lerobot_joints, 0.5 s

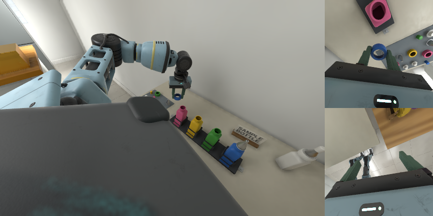R joints 123 80 -86 129 -80 100 -130, 352 -363 251, 0 -1 -100, 0 -100 1, 110. L joints 128 70 -116 100 93 -79 88, 467 439 143, -1 1 -100, -86 52 1, 42. Torso joints 445. Base. Head 58 47. Camera 133 68 559, 36 59 -73, 85 -52 0
{"right_j1.pos": 122.8, "right_j2.pos": 80.0, "right_j3.pos": -86.0, "right_j4.pos": 129.3, "right_j5.pos": -79.5, "right_j6.pos": 100.3, "right_j7.pos": -129.8, "right_grip.pos": 100, "left_j1.pos": 128.5, "left_j2.pos": 69.7, "left_j3.pos": -115.9, "left_j4.pos": 100.1, "left_j5.pos": 93.3, "left_j6.pos": -79.5, "left_j7.pos": 87.6, "left_grip.pos": 38, "t1.pos": 445.3, "forward.pos": 0.0, "left.pos": 0.0, "turn_left.pos": 0.0, "pan.pos": 58.4, "tilt.pos": 46.5}

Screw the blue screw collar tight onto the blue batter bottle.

{"right_j1.pos": 122.6, "right_j2.pos": 80.1, "right_j3.pos": -86.1, "right_j4.pos": 129.3, "right_j5.pos": -79.6, "right_j6.pos": 100.1, "right_j7.pos": -129.9, "right_grip.pos": 100, "left_j1.pos": 131.3, "left_j2.pos": 57.0, "left_j3.pos": -112.2, "left_j4.pos": 105.8, "left_j5.pos": 98.5, "left_j6.pos": -82.6, "left_j7.pos": 112.5, "left_grip.pos": 30, "t1.pos": 446.2, "forward.pos": 0.1, "left.pos": 0.0, "turn_left.pos": 0.0, "pan.pos": 58.4, "tilt.pos": 46.5}
